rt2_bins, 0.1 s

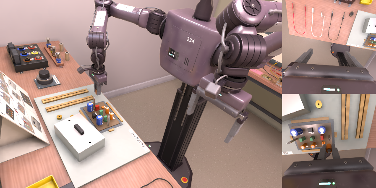R 381 -275 119, 0 -1 -100, -11 -99 1, 17. L 432 341 429, 0 0 -100, 0 -100 0, 110. Base. Camera 870 486 789, -59 -55 -59, -74 65 14

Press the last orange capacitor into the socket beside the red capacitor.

0 124 135 118 128 128 128 254 128 128 128 128 128 128 0 128 128 128
